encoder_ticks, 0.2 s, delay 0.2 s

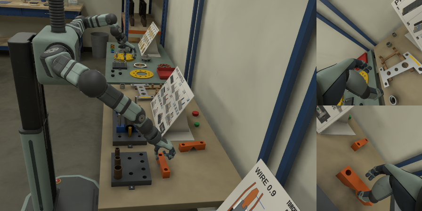R joints 106 61 33 97 13 15 -65, 516 -372 63, 1 -1 -100, 100 7 1, 41, tips 12 13 104, 20 66 105, 6 66 105, -9 34 55. L joints 162 89 35 125 84 22 -33, 411 427 253, 0 0 -100, -91 -41 0, 56, tips 13 -5 104, 20 -73 106, 6 -74 105, -8 -34 56. Torso joints 818. Base. Camera 288 -1288 808, 17 87 -46, 98 -15 8
3256,2746,2422,3150,2201,2218,1308,41,12,13,104,20,66,105,6,66,105,-9,34,55,3886,3061,2444,3475,3000,2295,1673,56,13,-5,104,20,-73,106,6,-74,105,-8,-34,56,818,0,0,2048

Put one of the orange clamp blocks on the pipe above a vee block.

3212,2725,2421,3118,2161,2212,1305,40,12,13,104,20,65,105,6,66,105,-8,34,55,3885,3059,2443,3474,2997,2294,1674,55,13,-5,104,20,-74,106,6,-74,105,-8,-34,56,818,0,0,2048
